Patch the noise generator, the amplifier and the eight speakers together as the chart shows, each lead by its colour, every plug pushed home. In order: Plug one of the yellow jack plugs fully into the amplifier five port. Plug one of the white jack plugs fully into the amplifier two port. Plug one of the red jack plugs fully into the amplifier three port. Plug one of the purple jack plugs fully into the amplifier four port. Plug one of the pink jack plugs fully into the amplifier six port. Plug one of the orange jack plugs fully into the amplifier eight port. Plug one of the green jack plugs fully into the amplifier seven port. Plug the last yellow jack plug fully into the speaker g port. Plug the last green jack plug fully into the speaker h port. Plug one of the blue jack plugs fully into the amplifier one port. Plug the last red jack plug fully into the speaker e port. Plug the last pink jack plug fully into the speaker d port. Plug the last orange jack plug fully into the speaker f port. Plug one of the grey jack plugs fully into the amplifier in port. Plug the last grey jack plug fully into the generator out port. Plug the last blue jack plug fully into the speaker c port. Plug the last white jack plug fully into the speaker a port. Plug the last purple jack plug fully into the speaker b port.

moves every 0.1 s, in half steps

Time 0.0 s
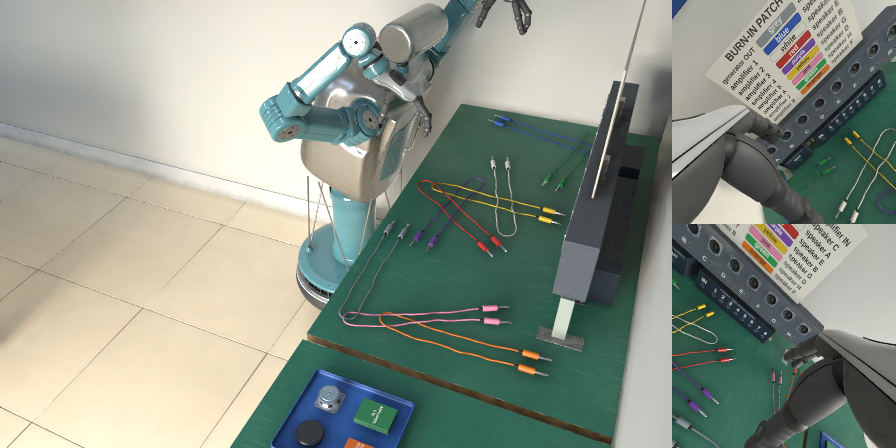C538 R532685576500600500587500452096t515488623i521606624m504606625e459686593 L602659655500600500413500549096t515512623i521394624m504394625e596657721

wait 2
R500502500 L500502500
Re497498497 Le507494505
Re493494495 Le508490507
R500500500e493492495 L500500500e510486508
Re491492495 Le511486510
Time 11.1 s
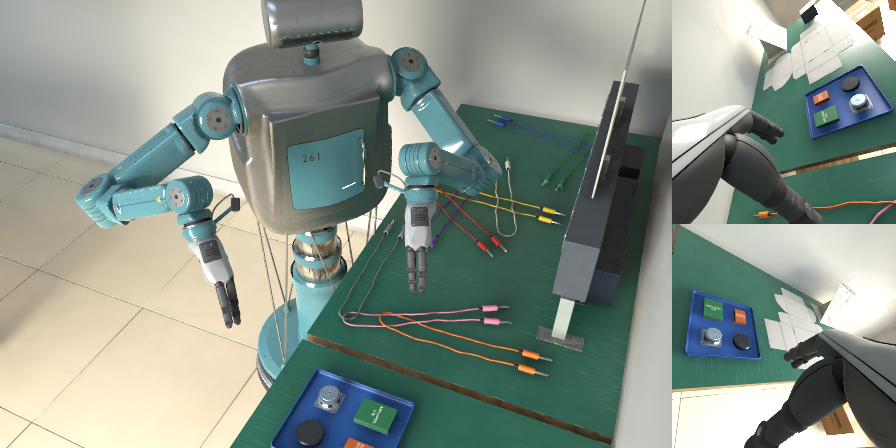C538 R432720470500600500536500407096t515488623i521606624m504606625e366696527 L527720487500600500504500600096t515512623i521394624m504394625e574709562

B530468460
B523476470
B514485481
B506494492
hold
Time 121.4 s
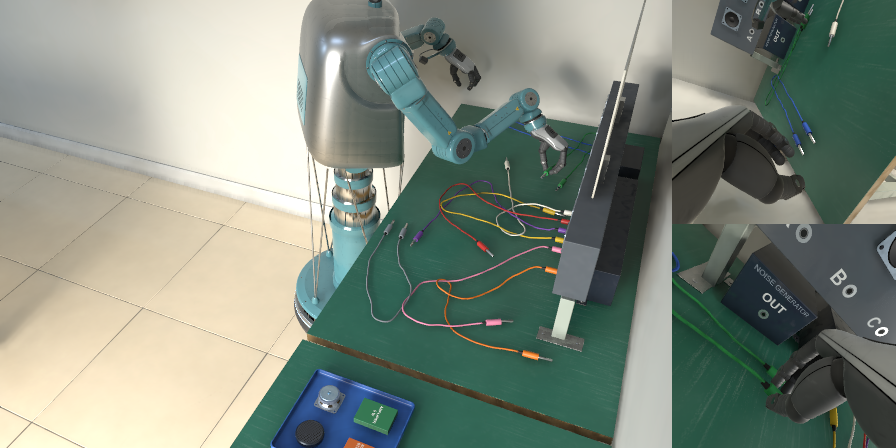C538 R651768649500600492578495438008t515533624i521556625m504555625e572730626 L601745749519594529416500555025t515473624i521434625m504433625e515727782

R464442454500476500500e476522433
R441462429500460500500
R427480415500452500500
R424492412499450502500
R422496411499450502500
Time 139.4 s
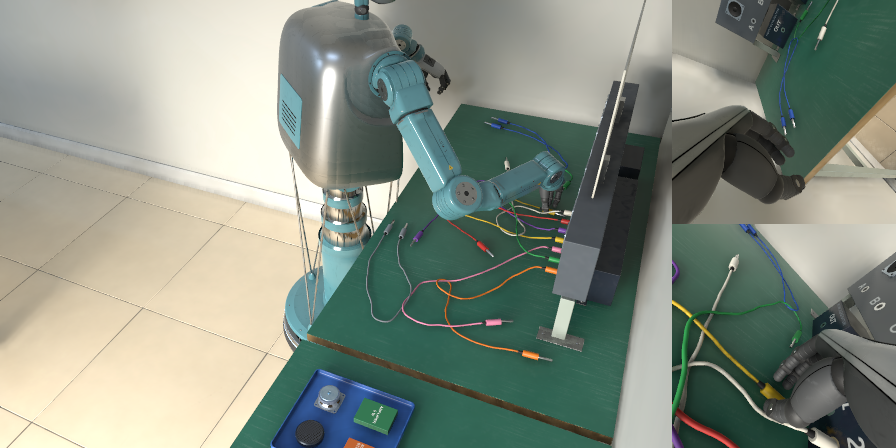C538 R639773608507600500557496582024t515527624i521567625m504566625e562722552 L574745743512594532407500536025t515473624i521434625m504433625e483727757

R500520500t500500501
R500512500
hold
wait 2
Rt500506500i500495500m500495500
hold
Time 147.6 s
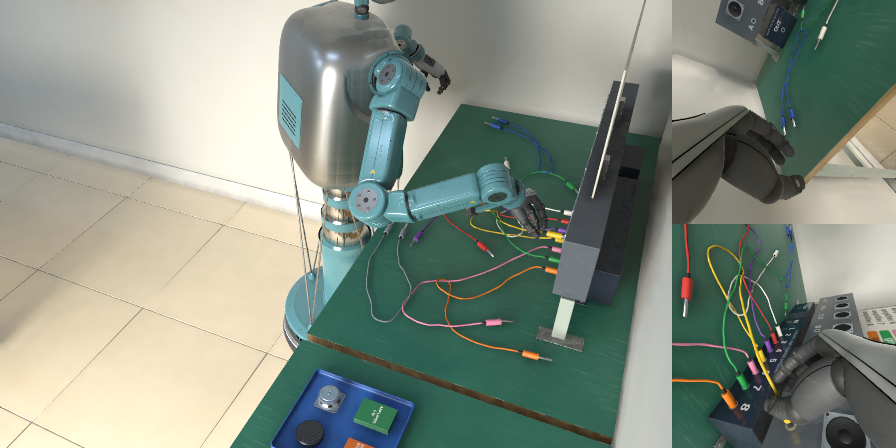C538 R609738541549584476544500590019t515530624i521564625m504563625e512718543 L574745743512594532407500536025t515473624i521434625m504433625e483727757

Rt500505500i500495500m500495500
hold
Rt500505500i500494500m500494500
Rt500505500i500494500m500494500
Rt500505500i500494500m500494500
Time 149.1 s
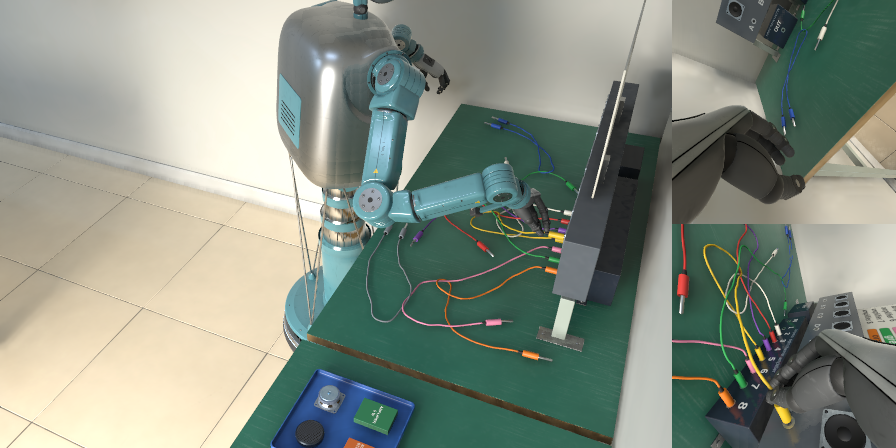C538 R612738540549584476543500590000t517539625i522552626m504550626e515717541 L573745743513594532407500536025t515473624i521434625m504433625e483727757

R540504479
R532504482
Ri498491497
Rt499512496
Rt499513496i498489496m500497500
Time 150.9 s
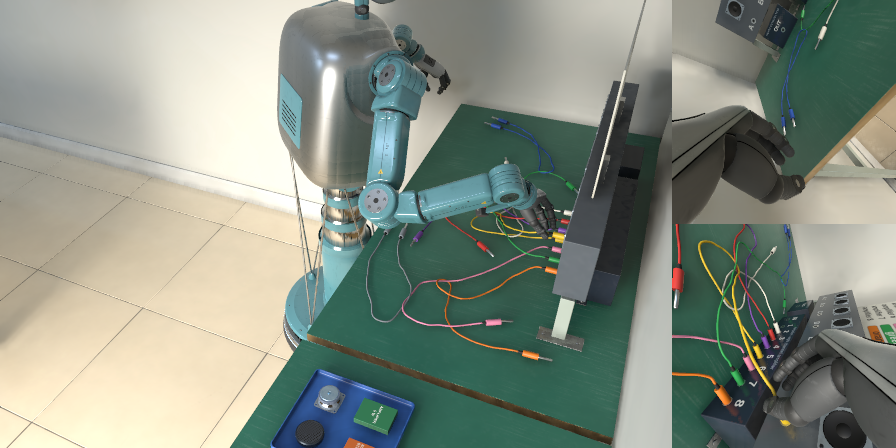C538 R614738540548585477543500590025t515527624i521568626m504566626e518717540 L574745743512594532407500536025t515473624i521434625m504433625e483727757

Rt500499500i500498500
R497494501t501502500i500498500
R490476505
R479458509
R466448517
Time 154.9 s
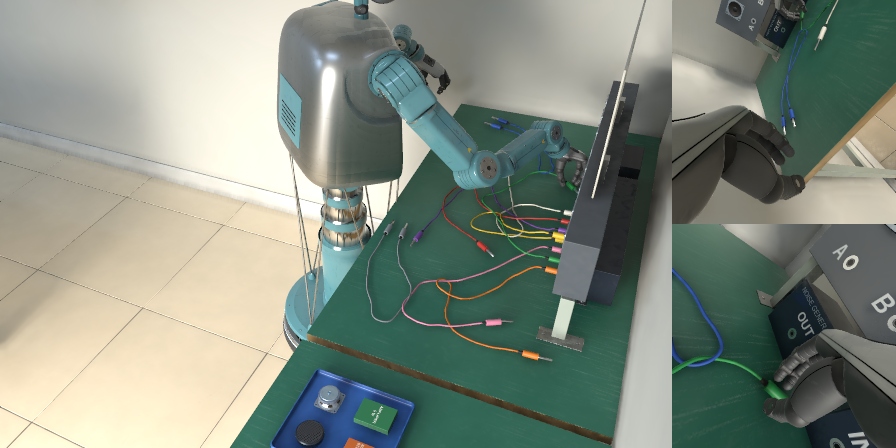C538 R663773638507600495596495527024t515528624i521566625m504566625e581726586 L574745743513594532407500536025t515473624i521434625m504433625e483726757

R503520493m499504501
R503514493
hold
hold
Rt500504500i500496500m500497500
Ri500495500m500495500
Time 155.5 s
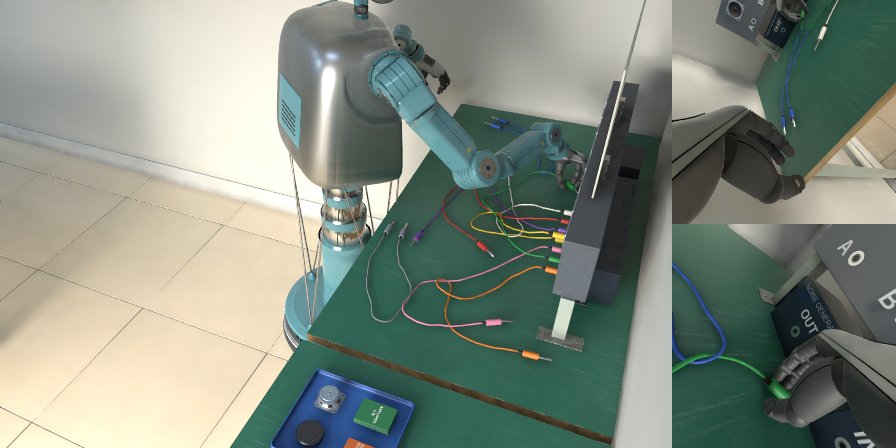C538 R663775638507600495596495527022t515528624i521565625m504566625e580726587 L574745743513594532407500536025t515473624i521434625m504433625e483726757

Rt500505500i500495500
R503508493t500505500i500495500m500495500
Rt500505500i500495500m500495500
Rt500505500i500495500m500495500
Rt499506500i500494500m500495500
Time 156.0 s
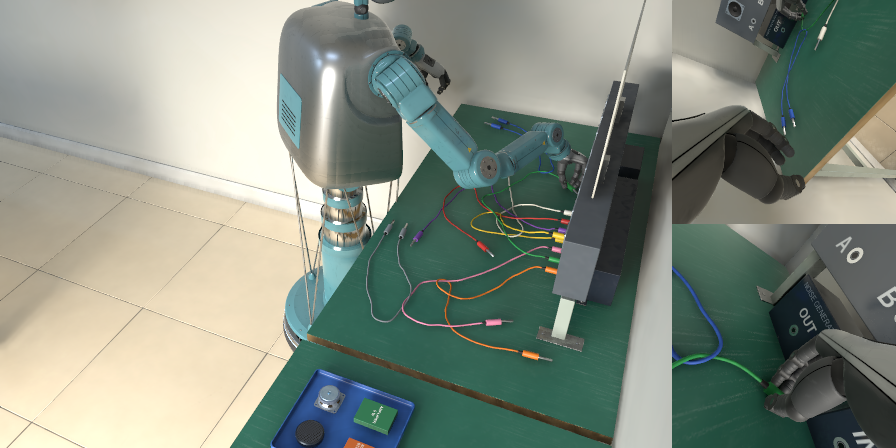C538 R663775637506600495596496526011t516532625i521558626m504558626e581726587 L574745743512594532407500536025t515473624i521434625m504433625e483726757

Rt500503499i500498499m500499499
Rt500510497i499495498m500498499
Rt501517494i499491496m500496498
R500502496t501520493i499489496m500495498
R500482496i499489495m500494497
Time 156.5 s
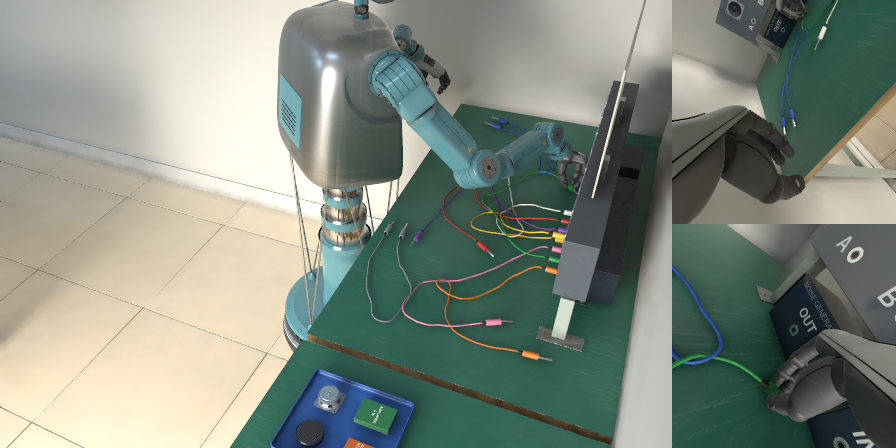C538 R663774637505600495596496526008t515534624i521557625m504558625e581726587 L574745743512594532407500536025t515473624i521434625m504433625e483726757

R498458493i499487495m501493497
R495436490500498500500t502518494
R491418484500496500500
R485396477499494502500
R477386464499492502500e514470445
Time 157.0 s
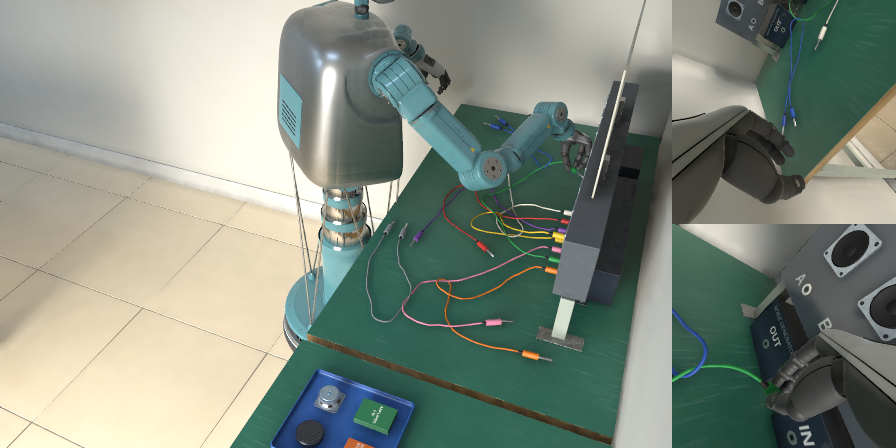C538 R661753633506600495596496529008t515534624i520556625m505557625e583723581 L574745743512594532407500536025t515473624i521434625m504433625e483726757

R463390444500488500500
R450408422499484502500
R439434405499480502500
R433454394499478502500
R429466386499476502500
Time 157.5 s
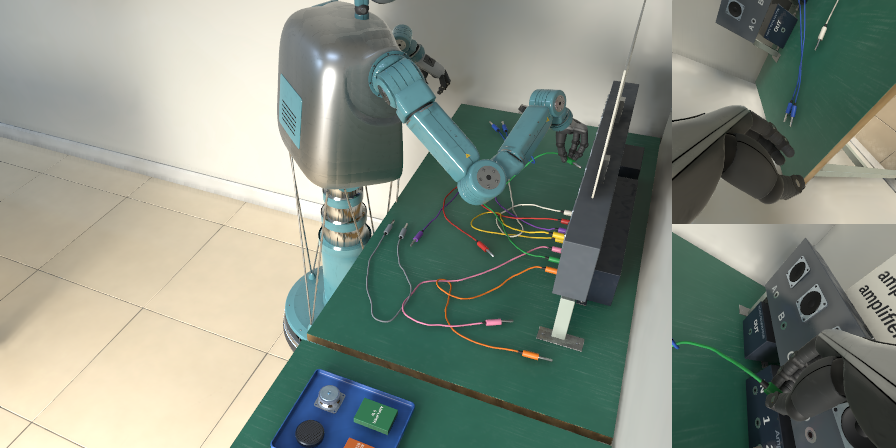C538 R646734611507600496590496544008t515534624i520556625m505557625e577714556 L574745743513594532407500536025t515473624i521434625m504433625e483727757

R429474386499476502500
R431480393501476503500e408446402
R434482401501478503500e403474434
R434486397500478500500e399504462
R428490388498476499500e396522481
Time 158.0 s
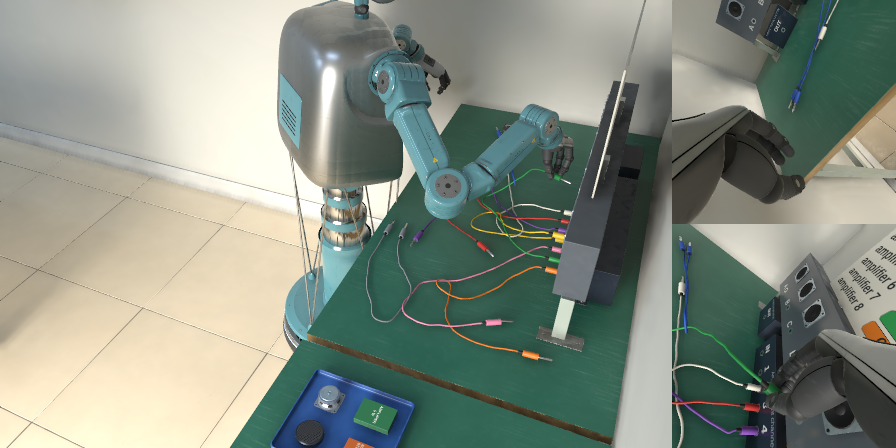C538 R629729583508600498578495562008t515534624i520556625m505557625e552706534 L574746743512594532407500536025t515473624i521434625m504433625e483726757

R427494381497476501500e402528494
R427494381499476502500
R427498381499476502500
R425502380499476502500
R425508380499476502500
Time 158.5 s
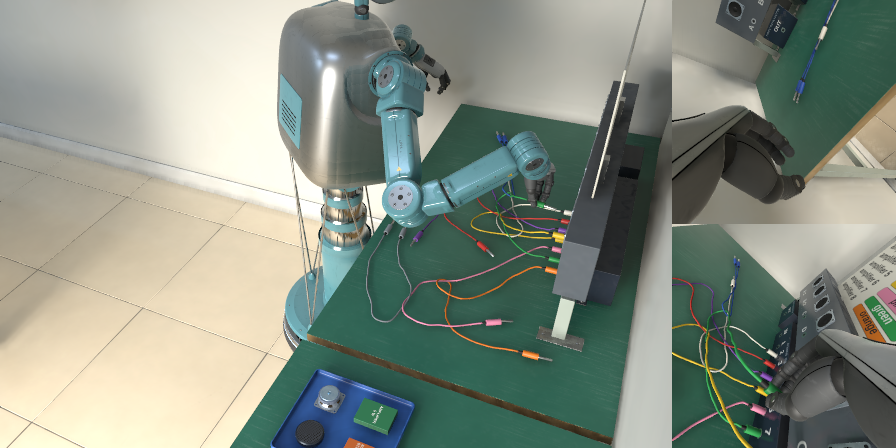C538 R609728553508600499563495578008t516534624i520557625m505557625e531711534 L574745743513594532407500536025t515473624i521434625m504433625e483727757

R426512383499476502500
R428518384497476501500
R434522386497476501500e471472485
R463526399499480502500e492458476
R495528415499486502500e518460475
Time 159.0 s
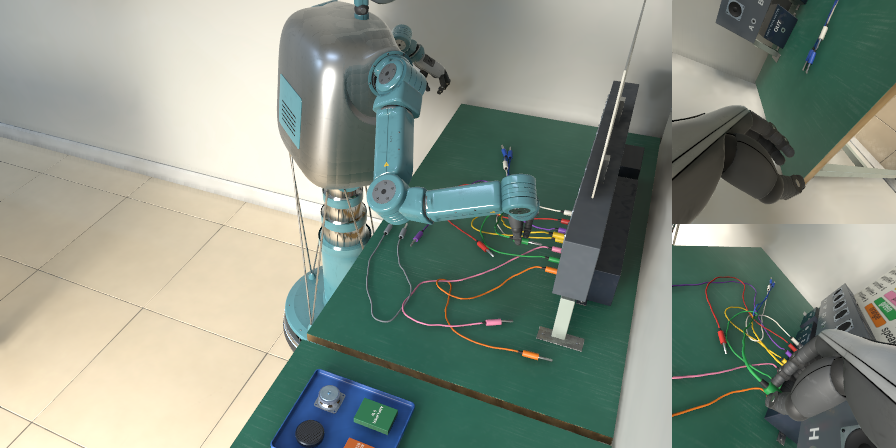C538 R595733526508600501546495589008t516534624i520557625m505557625e523706532 L574745743513594532407500536025t515473624i521434625m504433625e483727757

R523530438e537472482
R534526461
R524514481
hold
R501500498498500499500
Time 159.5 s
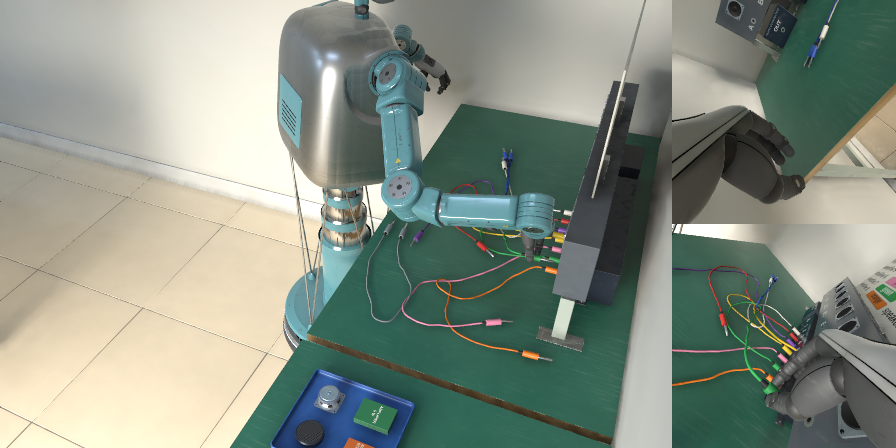C538 R600737519508600500544496590007t516535624i520557625m505557625e530702529 L574745743512594532407500536025t515473624i521434625m504433625e483726757

hold
hold
hold
R506498502501498503500
R512498502501494503500
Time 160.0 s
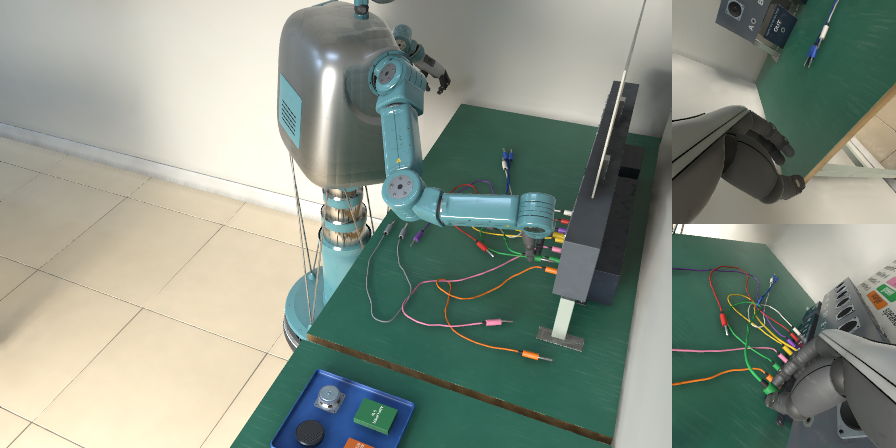C538 R601737519507600501543496590007t516535624i520557625m505557625e530702529 L574745743512594532407500536025t515473624i521434625m504433625e483726757

R515498499501494503500
R516498497
R515498495m500495498
R513498494
hold
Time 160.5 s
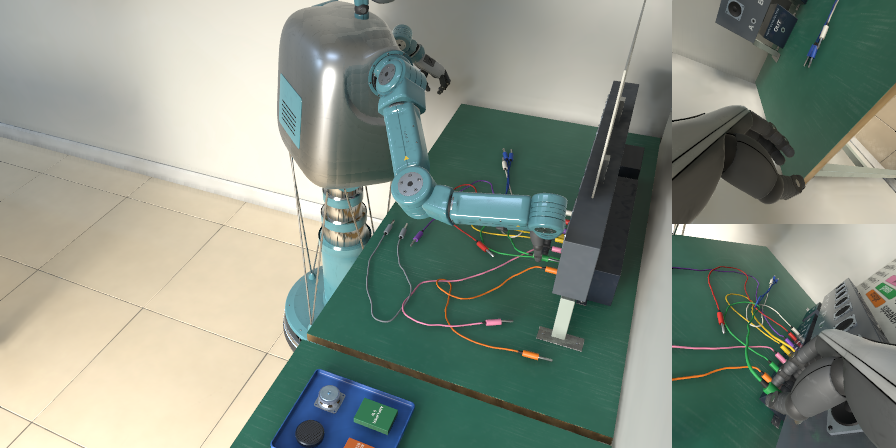C538 R605737518506600501541496591007t516535624i520557625m505557625e535700528 L574745743512594532407500536025t515473624i521434625m504433625e483726757

hold
R500500500
hold
hold
R508500496t501521492i500486494m500494497
R513500494i500485494
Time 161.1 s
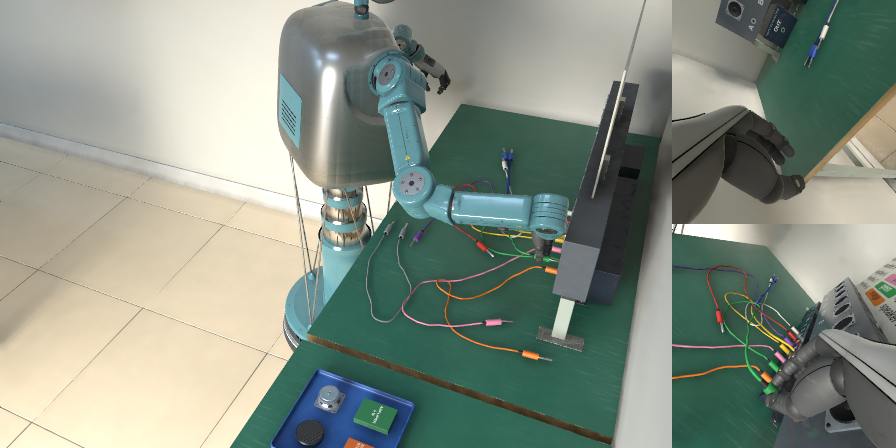C538 R605737517506600501541496591007t516535624i521557625m504557625e536699528 L574745743512594532407500536025t515473624i521434625m504433625e483726757

R515500495492500504500t501522492
R513500499485500507500
R513500500477498511500
R512500502469500514500
R509502505467500515500
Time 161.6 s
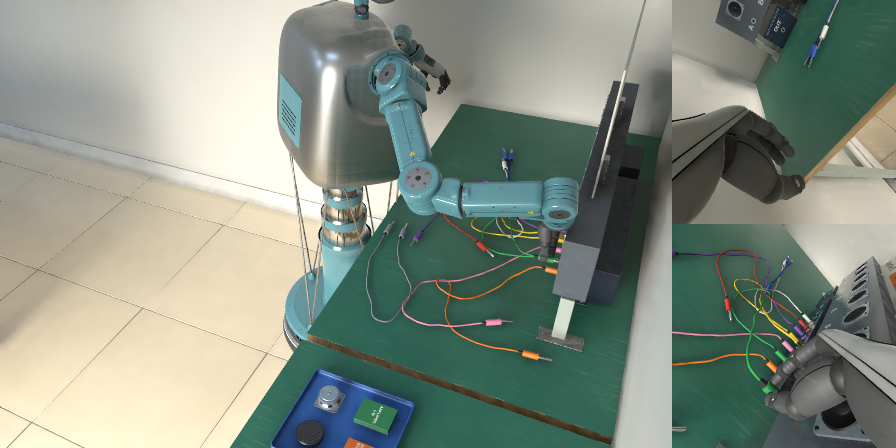C538 R608737517497598483540517590007t517535624i522557626m504557625e538696527 L574745743512594532407500536025t515473624i521434625m504433625e483726757

R506502507470500512500
R503502503482500508500
hold
hold
R500500500t499516494i498489495m500496498
Rt500506499i499496499m500499500
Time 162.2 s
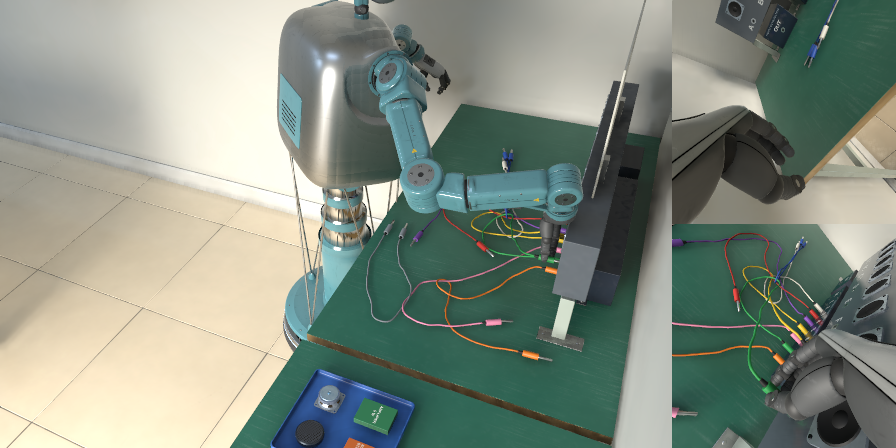C538 R608737517492596472539529587007t517535624i522557625m504557625e539694526 L574745743512594532407500536025t515473624i521434625m504433625e483726757

Rt500499500i500501500m500501500
R497500501499498497500t500499500i501501500m500501500
R493500502500498489500t500498500i501502500m500502500
R486502503501496481500t500498500i500502500m500502500
R479504505502496471500t500496500i500504500m500504500
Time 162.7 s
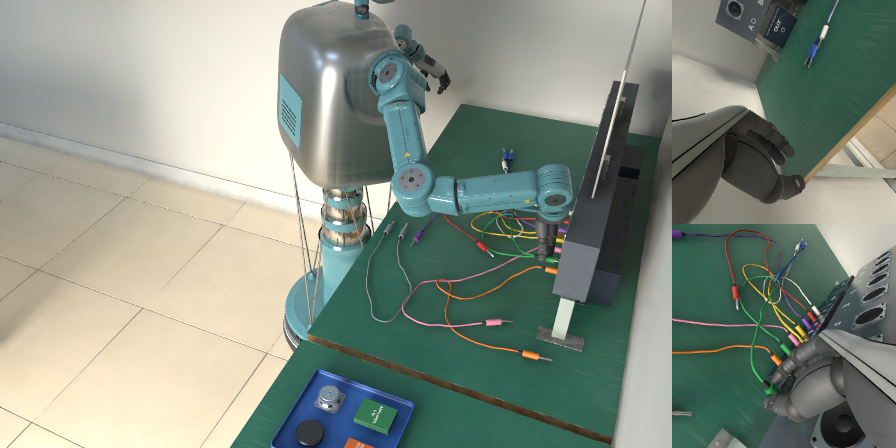C538 R607737517502596472540525588013t517532625i522560626m504559625e535697527 L574745743512594532407500536025t515473624i521434625m504433625e483726757

R476504508504496465500
R476504508503496463500t500499500i500503500
R476504508503496463500t499500499m500502500
R474504507501498462500i499501499e434546540
R476504508503500463500
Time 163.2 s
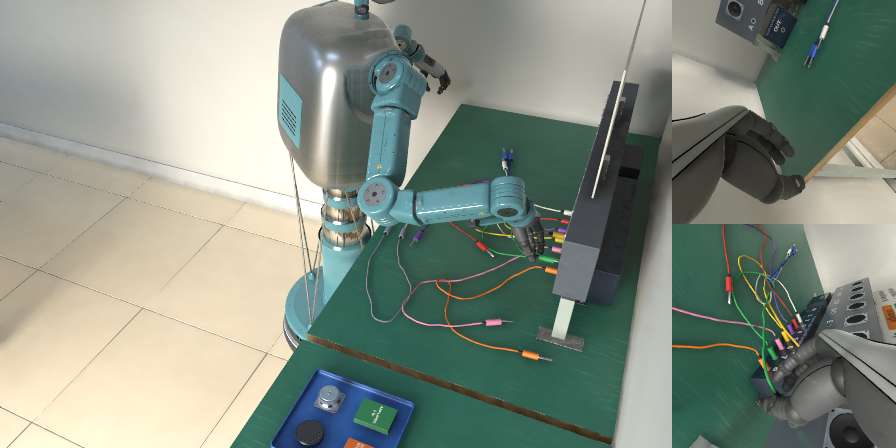C538 R601738520535590475544508590019t516530624i522563625m504563625e517710535 L574746743512594532407500536025t515473624i521434625m504433625e483727757

R478504507502500467500t499500500i499500500
R483504504501500475500
R490504503501500485500
R497502501
hold
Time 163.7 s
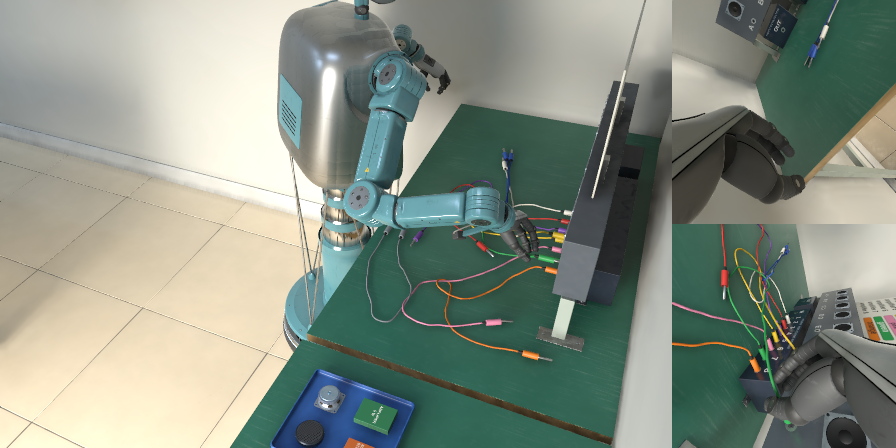C538 R599739521549584476544500590019t515530624i521564626m504563625e510717543 L574745743512594532407500536025t515473624i521434625m504433625e483727757

hold
hold
Rt500504500i500494500m500496500
hold
Rt500504500i500494500m500496500
Rt500504500i500494499m500495500
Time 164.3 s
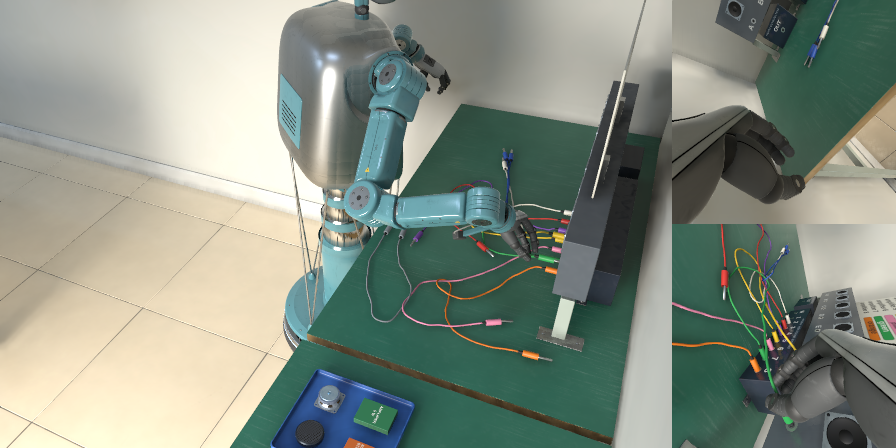C538 R599739521549584476544500590010t516534624i521558626m504559625e510717543 L574745743512594532407500536025t515473624i521434625m504433625e483727757

Rt500504500i500494499
Rt500504500i500494500m500495500
Rt500504500i500495500m500495500
Rt499505500i500494499m500495500
Rt499506500i500493498m500495500
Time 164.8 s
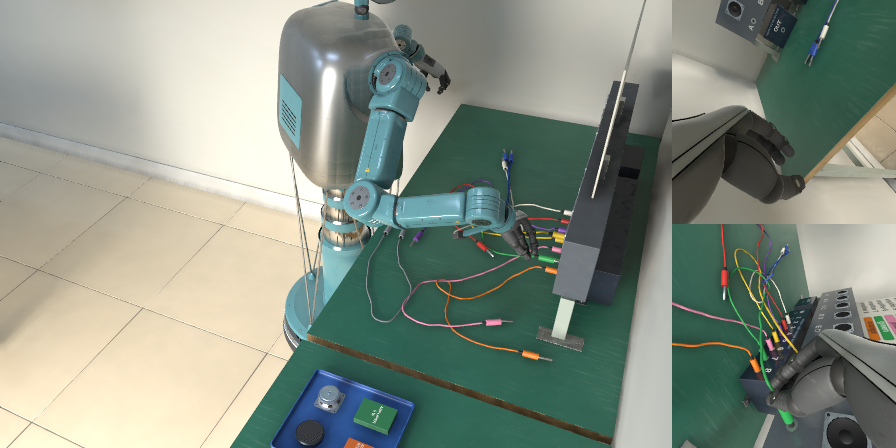C538 R599739521549584476544500590001t516537625i522553626m504552626e510717543 L574745743512594532407500536025t515473624i521434625m504433625e483727757

Rt499507499m500497500
Rt500510497i499492498m500496499
Rt500510496i498492497m500496498
R508500496i498491497
R516500491t500511497
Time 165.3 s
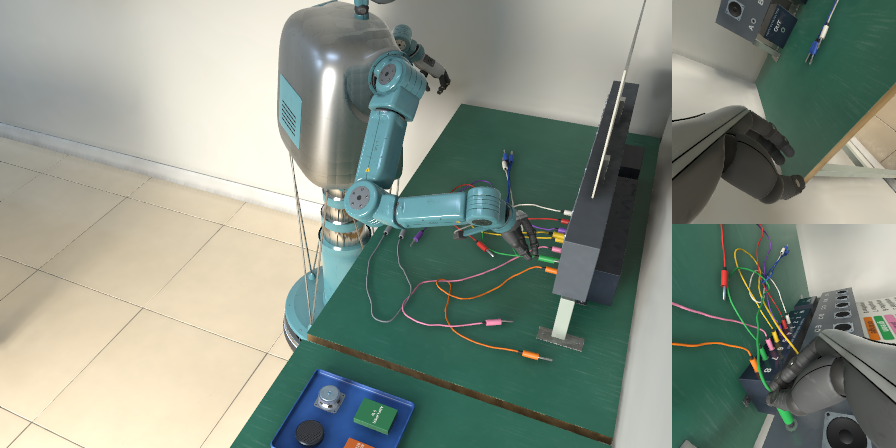C538 R599739520548584476544500590000t516537625i521549625m504551626e510717542 L574745743512594532407500536025t515473624i521434625m504433625e483727757

R526500488
R532500484
R537500482
R537502480
R530502483
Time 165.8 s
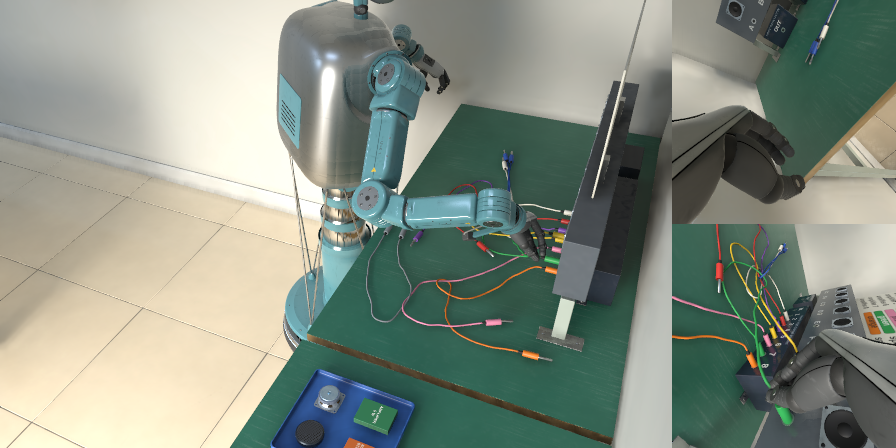C538 R604738519547585477544500590000t518539625i521551626m504549624e515716540 L573745743513594532407500536025t515473624i521434625m504433625e483727757

Rm500498500
R526502482t498510497
Rt498511496i499491497m500498500
Rt498512496
R523502483 L503500499
R513502488498502499500t498506497i499496498m500503501 L487500512497494501500
R505502491t497496499i500509501m500511502 L470500529495486502500
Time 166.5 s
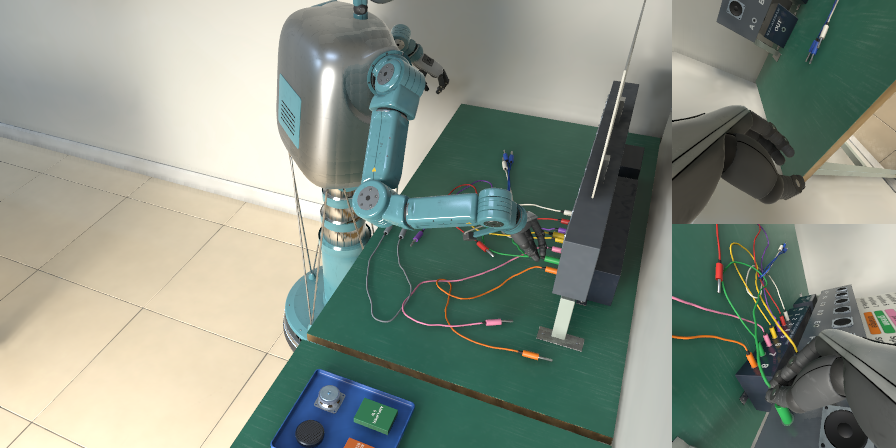C538 R604738519547585477544500590000t518540625i522551626m504549624e515715539 L572746744512594531406500535025t515473624i521434625m504433625e481726758

R503504493500502500500t497488500i499515500m500515502 L444500554490478503500
R506502496500500500500t496487500i499516500m500517502 L422500571488472504500
Rt497488500i499510498m499516502 L409500585485466505500e396462498
Rt499496500i500503499m499510501 L405500590484464503500e398470477
Rt500499500m500501500 L402500592482464502500e406478465
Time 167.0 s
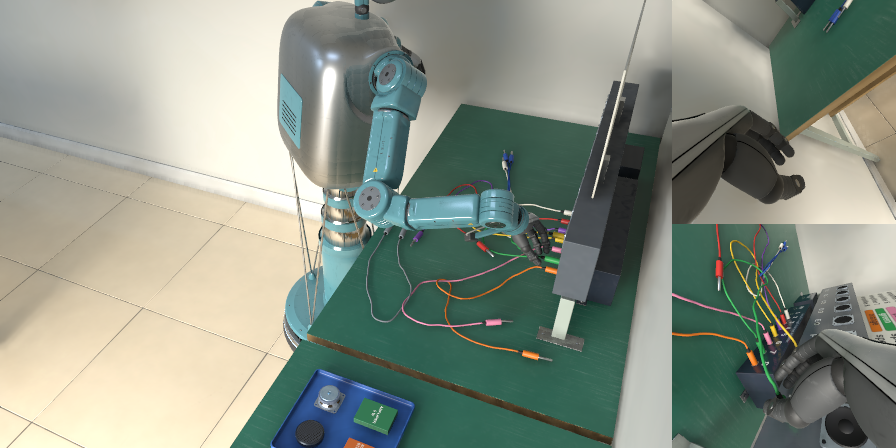C538 R604739518547585476544501590027t515526624i521567625m504569625e515715539 L552746762503598522400501509025t515473624i521434625m504433625e458718758

R497498501 L399500593483464500500e421486456
R492486504 L401500593485462501500
R487470506m500499500 L399500593485462501500
R481460510 L403500590484464498500
R474456514 L409502584486468497500
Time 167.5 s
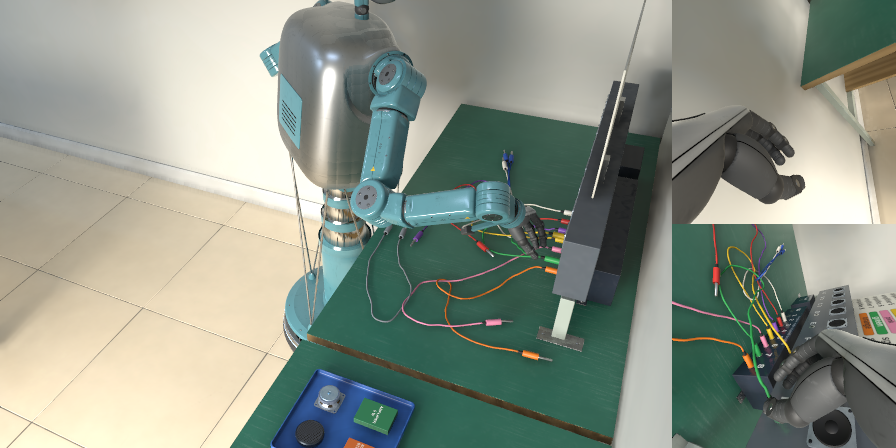C538 R602733519547585476544501590025t515527624i521567625m504567625e513714539 L526745786499600506403501477025t515473624i521434625m504433625e442715747

R461454520 L429502565490474498500
R451456522 L449502545492482499500
R456462522 L474500524496490499500
R467472515
R482486508
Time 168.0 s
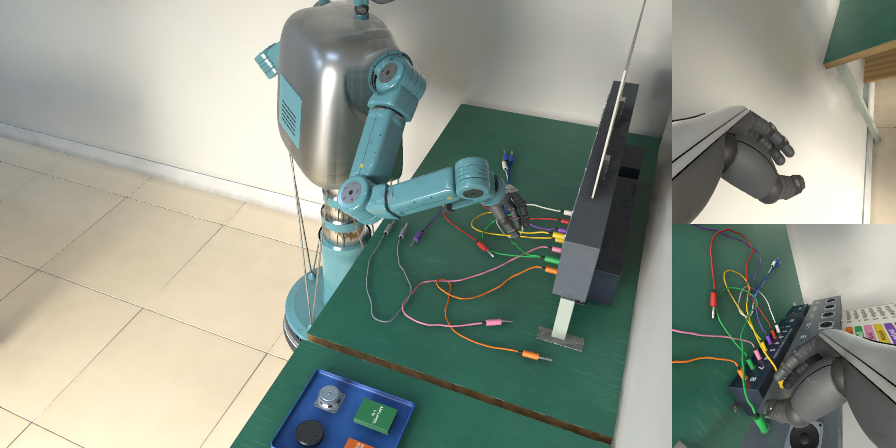C538 R591723524547585476544501590025t515527624i521567625m504567625e506713541 L514746796501600500407500463025t515473624i521434625m504433625e439715744

hold
hold
L500500500
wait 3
L502500501
hold
